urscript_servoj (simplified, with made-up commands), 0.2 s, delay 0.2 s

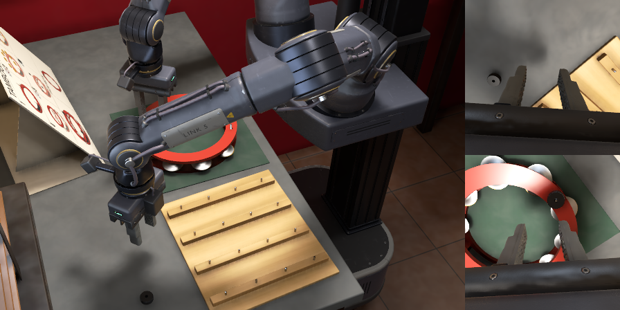R joints -32 53 -3 87 -19 52 -8, 468 35 899, -1 0 -100, 78 -63 -1, 40. L joints 30 52 32 70 -49 68 -36, 575 334 884, 0 -1 -100, -75 -66 1, 40. Torso joints 528. Camera 681 1041 1766, -27 -66 -70, -93 37 0
right: servoj([-0.5580, 0.9306, -0.0512, 1.5211, -0.3255, 0.8990, -0.1404])
right: rq_move(162)
left: servoj([0.5187, 0.9105, 0.5558, 1.2290, -0.8525, 1.1806, -0.6285])
left: rq_move(163)
set_torso([0.528])

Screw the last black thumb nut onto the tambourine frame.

right: servoj([-0.4640, 1.0195, 0.0546, 1.4047, -0.4385, 0.9365, -0.5629])
left: servoj([0.5519, 0.9772, 0.4651, 0.9893, -0.7695, 1.2203, -0.1643])
